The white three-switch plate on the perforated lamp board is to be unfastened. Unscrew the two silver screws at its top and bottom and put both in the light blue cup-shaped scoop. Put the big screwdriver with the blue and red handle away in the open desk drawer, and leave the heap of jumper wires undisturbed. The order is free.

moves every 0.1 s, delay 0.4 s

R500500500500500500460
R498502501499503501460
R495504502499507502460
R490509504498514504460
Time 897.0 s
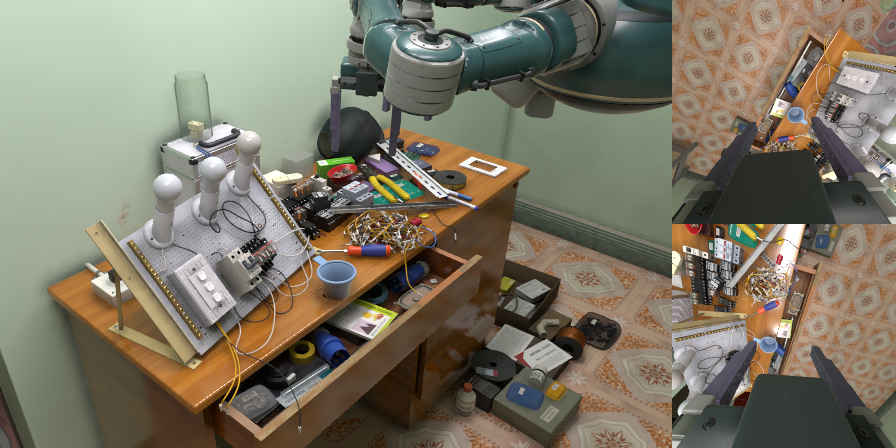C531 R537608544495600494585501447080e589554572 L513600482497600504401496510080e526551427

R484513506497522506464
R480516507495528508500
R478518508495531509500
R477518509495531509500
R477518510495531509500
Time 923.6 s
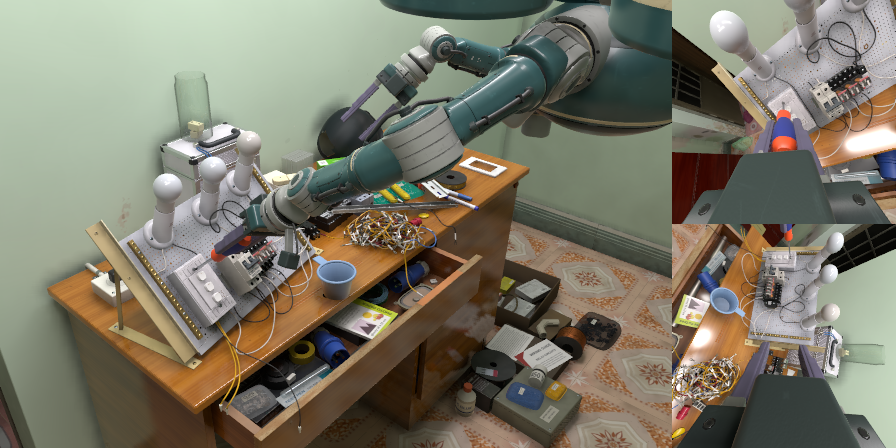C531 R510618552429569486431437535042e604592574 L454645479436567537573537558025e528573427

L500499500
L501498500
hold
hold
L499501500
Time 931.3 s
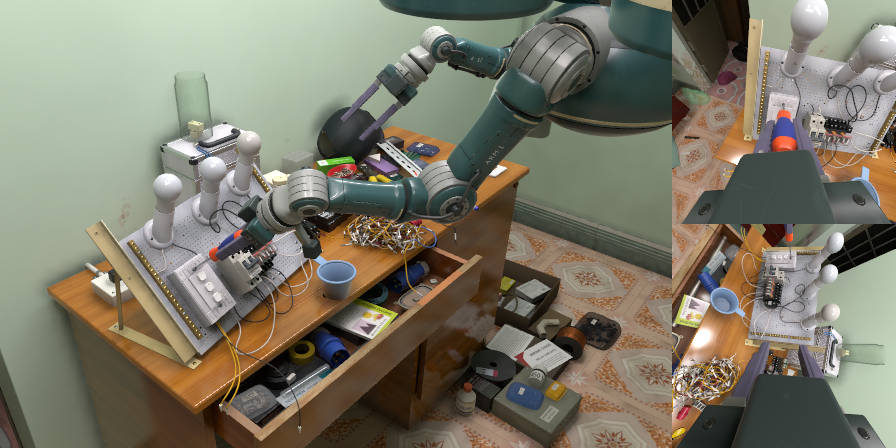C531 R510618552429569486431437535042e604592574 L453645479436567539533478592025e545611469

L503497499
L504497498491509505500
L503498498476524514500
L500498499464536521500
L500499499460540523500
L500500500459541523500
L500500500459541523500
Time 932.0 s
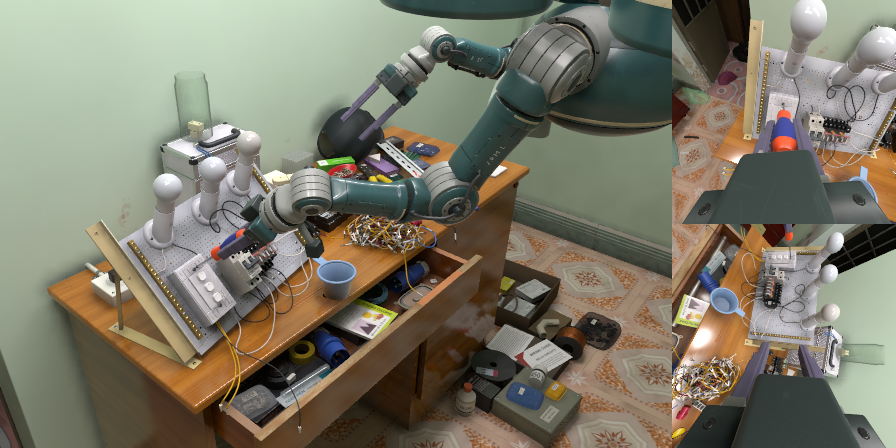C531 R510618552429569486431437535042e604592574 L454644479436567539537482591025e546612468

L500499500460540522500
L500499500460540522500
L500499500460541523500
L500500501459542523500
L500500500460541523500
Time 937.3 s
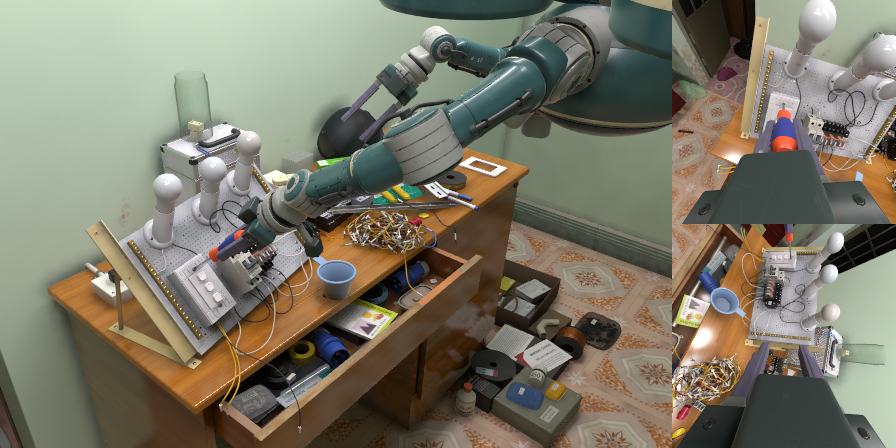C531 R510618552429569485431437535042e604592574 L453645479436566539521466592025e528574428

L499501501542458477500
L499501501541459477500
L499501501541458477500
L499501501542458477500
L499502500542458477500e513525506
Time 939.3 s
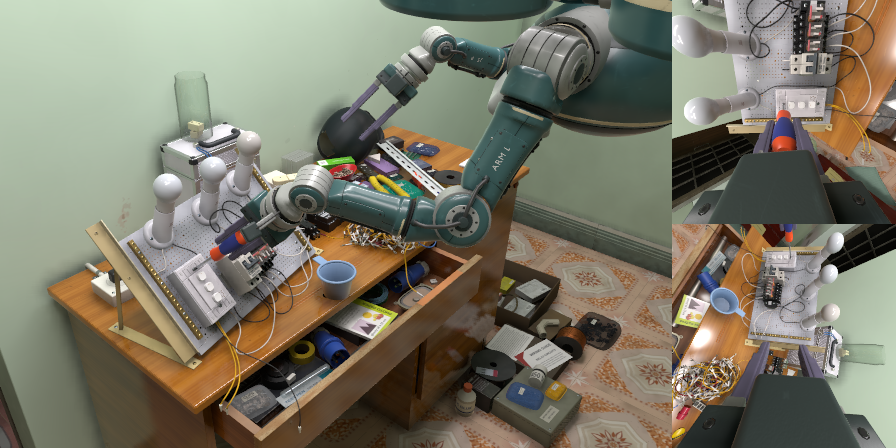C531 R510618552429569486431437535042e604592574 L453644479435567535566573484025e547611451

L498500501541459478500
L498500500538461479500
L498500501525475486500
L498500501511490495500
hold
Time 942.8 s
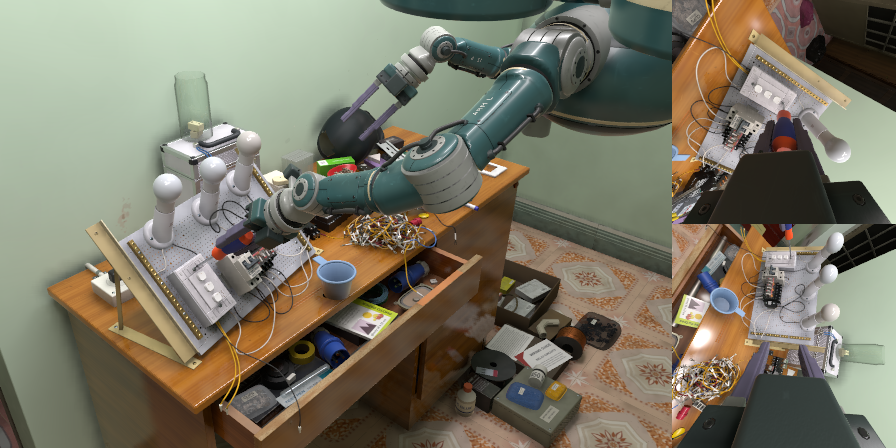C531 R510618552429569486431437535042e604592574 L455644479434564539426435481025e534580425

L501500500460540522500
L500499500459541522500
L500500500459541523500
L500500500459541523500
L500500500459541523500
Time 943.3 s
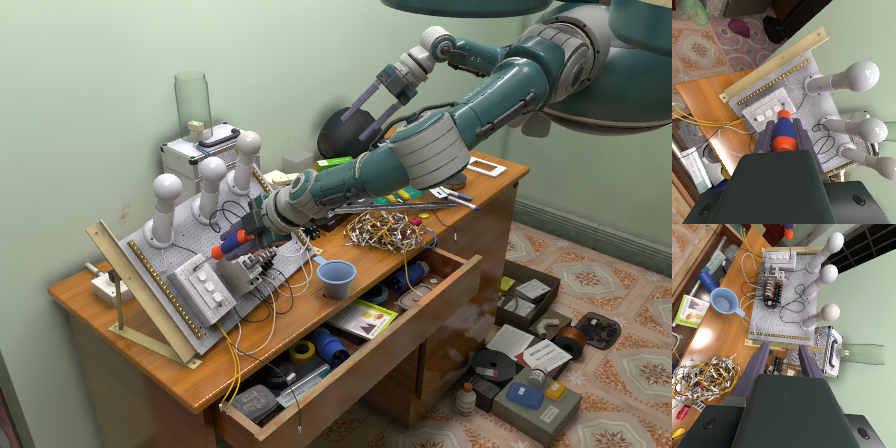C531 R510618552429569486431437535042e604592574 L454643478435565539478435573025e530574426

L499499500459541523500
L499500500468532518500
L499501501484516509500
L499502501
hold
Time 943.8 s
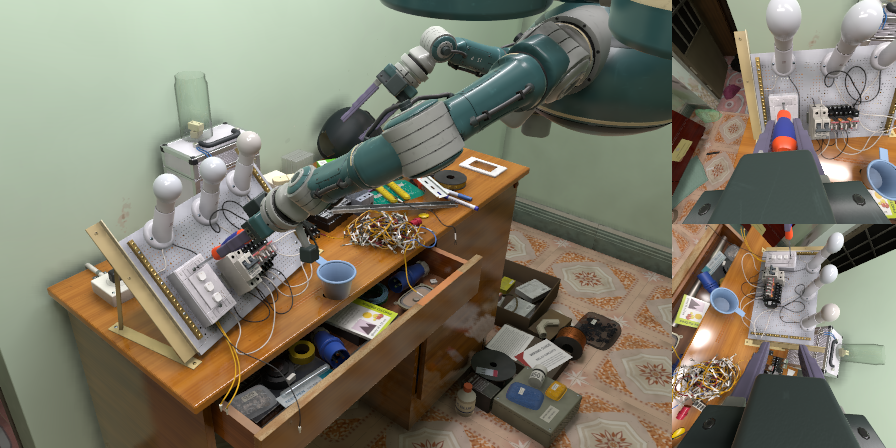C531 R510618552429569486431437535042e604592574 L454643478436567538556506583025e528571427

L499500501500500500500
hold
hold
hold
hold
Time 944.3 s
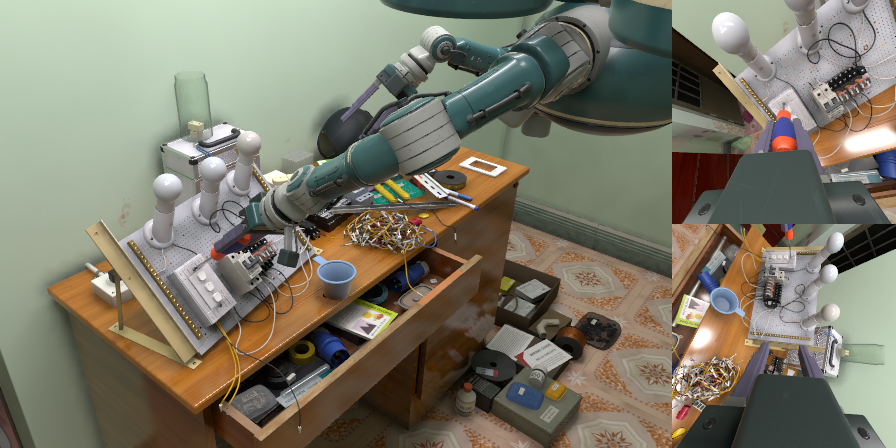C531 R510618552429569486431437535042e604592574 L454644479436567537573537558025e527570428

L500501500
L499502501
L498502501
L498502501
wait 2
L499501501516484491500
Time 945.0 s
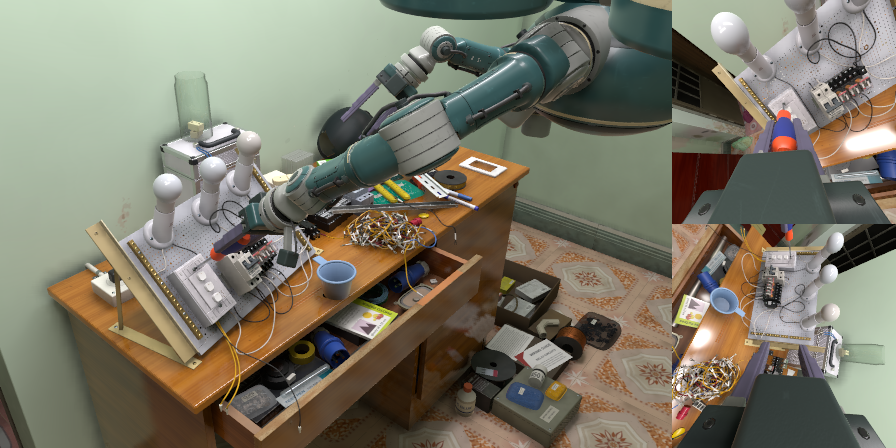C531 R510618552429569486431437535042e604592574 L454644479436567537573537558025e527571428

L499501500532467482500
L499501500541459477500
L499501500541459477500
L499501501541458477500
L499501501541458477500
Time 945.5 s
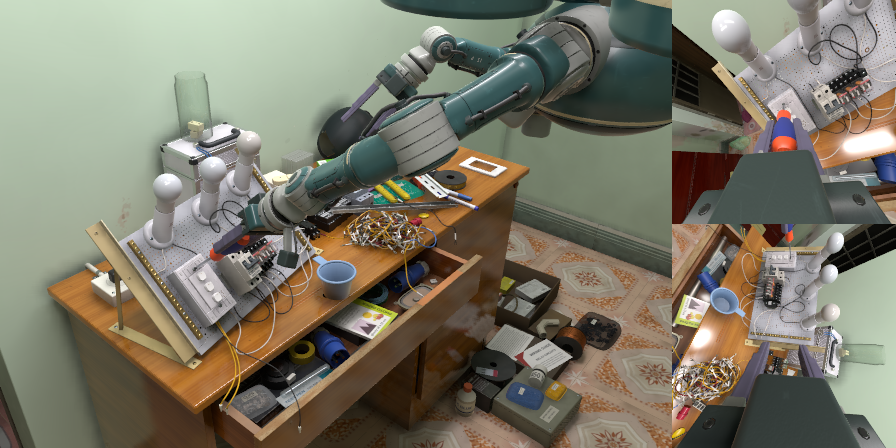C531 R510618552429569485431437535042e604592574 L453644479436567538570530565025e527571429

L499501500541458477500
L499501500542459477500e503507499
L499501500541459477500
L499501501541459477500
L499501501542458477500
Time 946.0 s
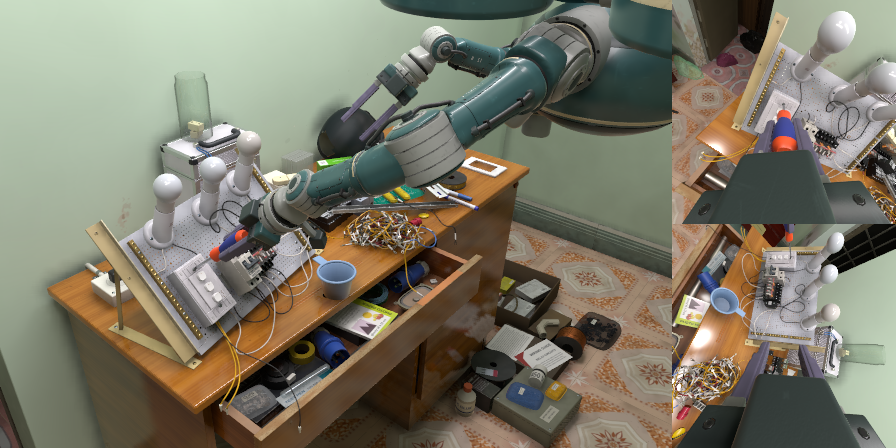C531 R510618552429569485431437535042e604592574 L454644479436566539504452588025e529575427

L499502501542458477500
L499502501542458476500
L499502501541459477500
L499502501541459477500
L500502501541459477500
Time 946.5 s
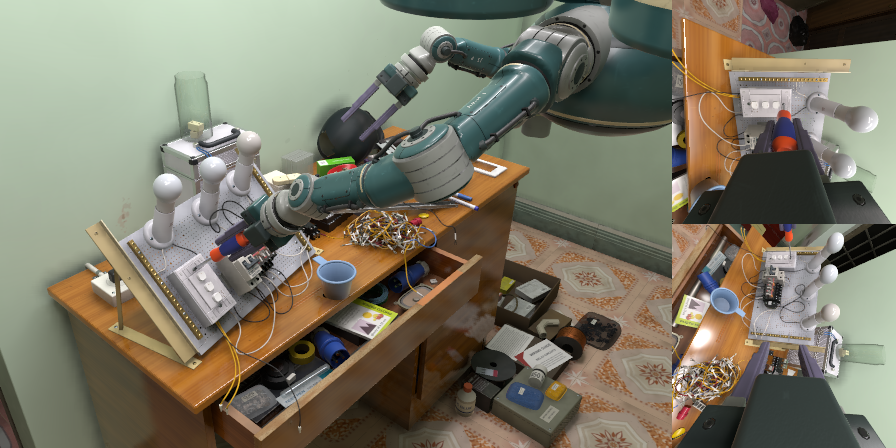C531 R510618552429569485431437535042e604592574 L454645479434564539435425513025e532579426

L500502501541458477500
L500502501541458477500
L499502501542459476500
L499501501542459476500
L499501502541459477500
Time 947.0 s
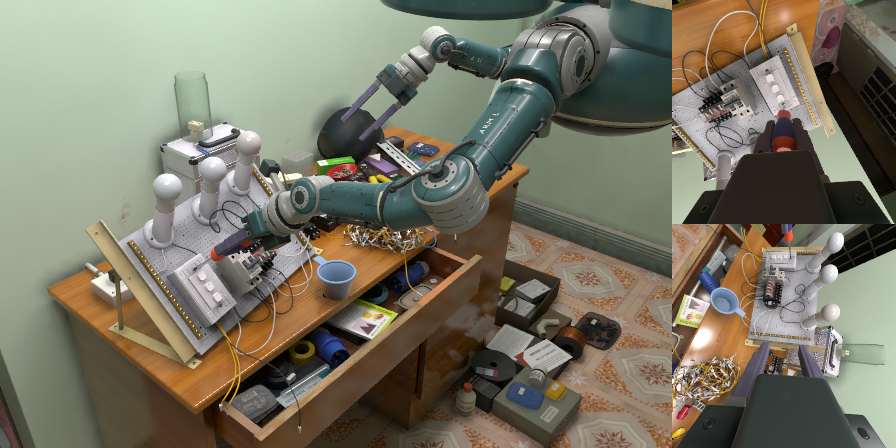C531 R510618552429569485431437535042e604592574 L454645479433564537439481423025e539591427

L500501502541459477500
L499501502541459477500
L499501502542459477500
L499501502542459477500
L498500501542459477500
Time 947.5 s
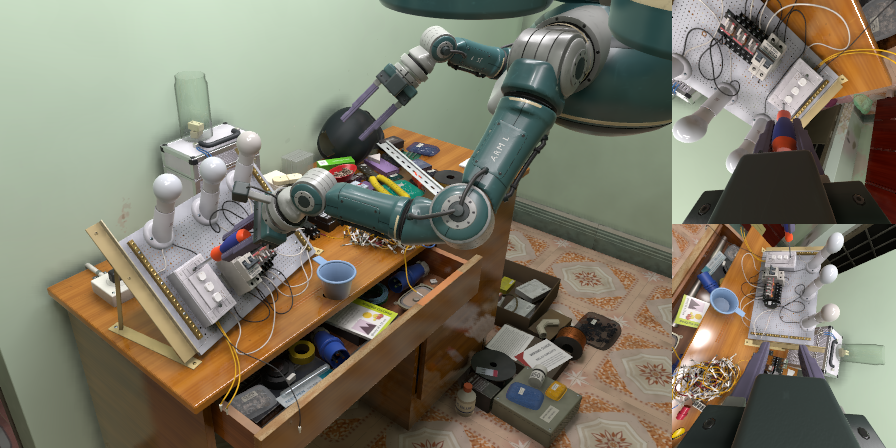C531 R510618552429569486431437535042e604592574 L454644479433566535512557418025e546605438

L498500501542459477500
L498500501541459477500
L498500501542459477500e496500523
L498500501542459477500e496499517
L498501500541459478500
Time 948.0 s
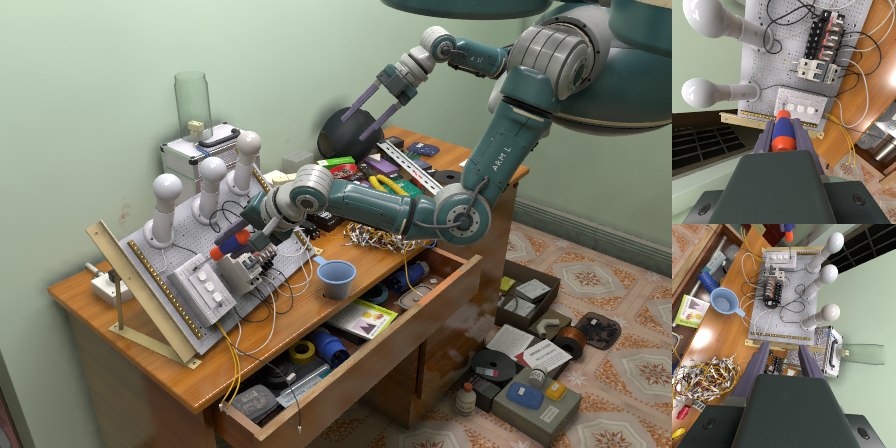C531 R510618552429569486431437535042e604592574 L454644479435567536573568504025e547611453

L498501501539461479500
L498501501525475487500
L498500501511490495500
hold
hold
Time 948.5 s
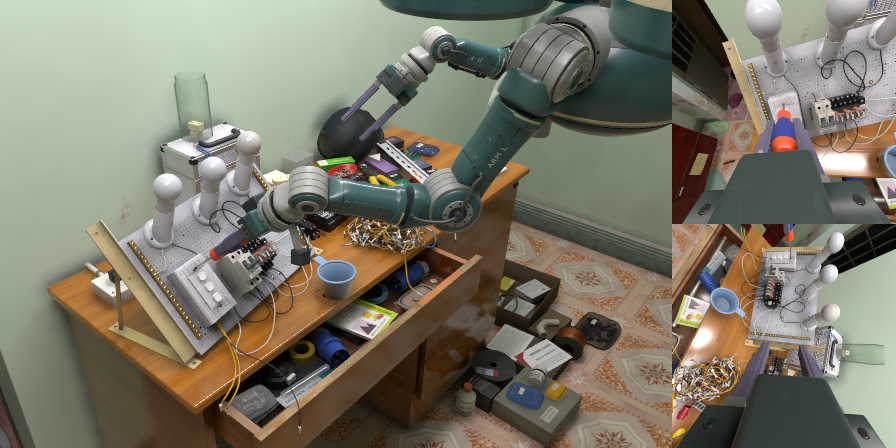C531 R510618552429569486431437535042e604592574 L453644479437567538553503584025e546612465

hold
L501498500
L504497498497502502500
L504497498484516509500
L502498499469531518500
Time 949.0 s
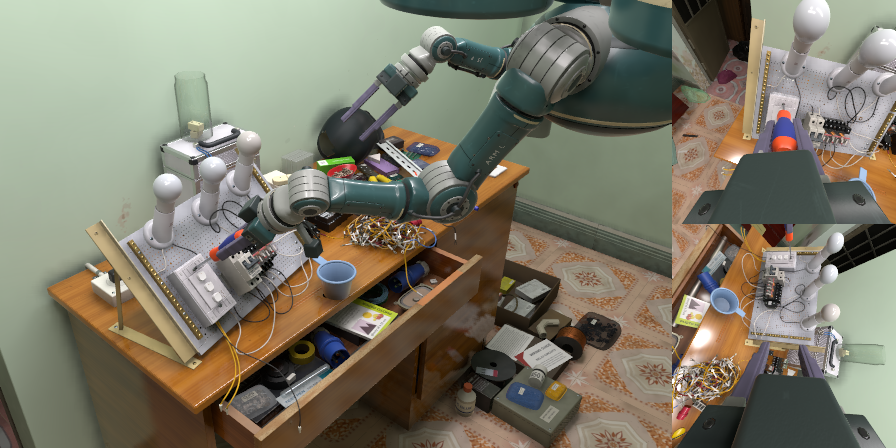C531 R510618552429569485431437535042e604592574 L453644479437567539533477592025e545611469

L500499499461540522500
L500499500460541523500
L500500500460541523500
L500500501459541523500
L500500500460540523500
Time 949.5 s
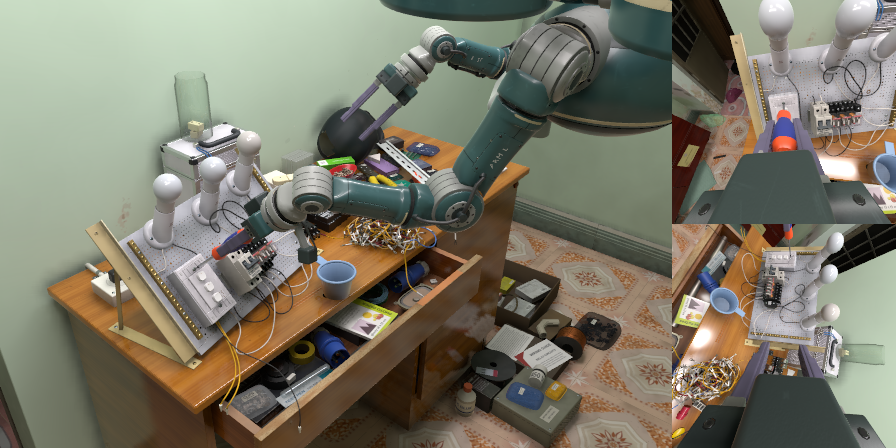C531 R510618552429569485431437535042e604592574 L455643478436567538559511580025e547612465

L500499500460541523500
L500500500460541523500
L500499500459541523500
L500500500459541523500
L501500500460541523500
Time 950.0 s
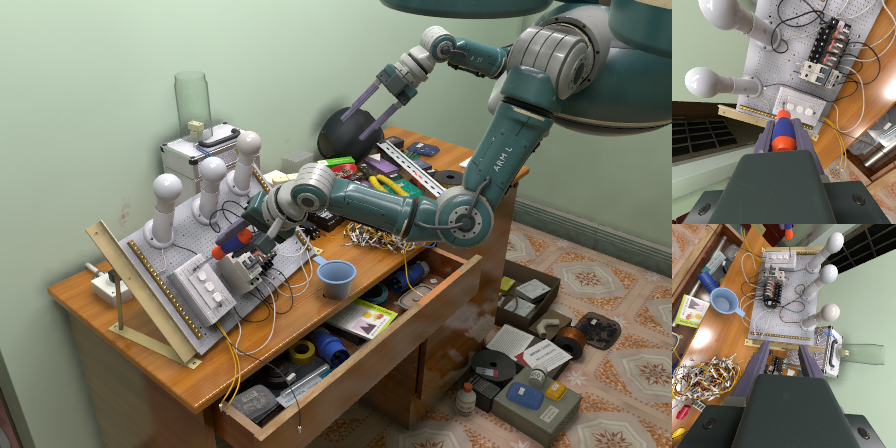C531 R510618552429569485431437535042e604592574 L455643478435567536570571495025e548611449

L500500500460541523500
L500499500460541523500
L500499500460540522500
L500500500460540522500
L500500500459541523500e484469487
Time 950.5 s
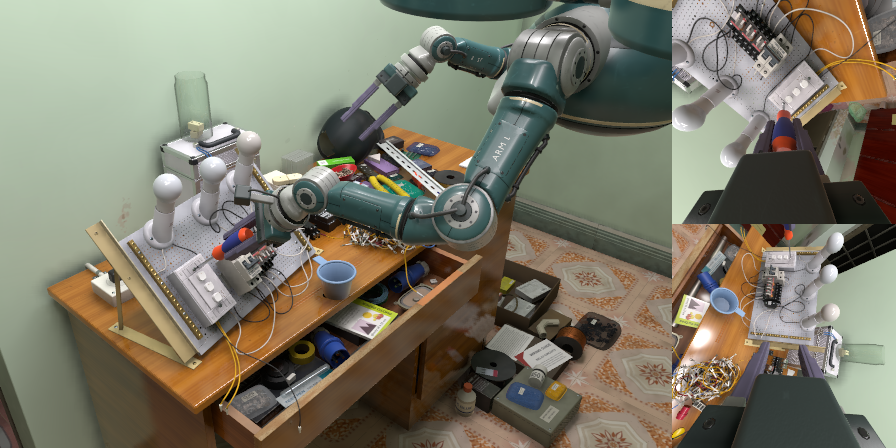C531 R510618552429569485431437535042e604592574 L455643478433565536504551414025e545603435

L500500499460541523500
L500500499460540523500
L500500500459541523500
L500500500459540522500
L500499499460540522500
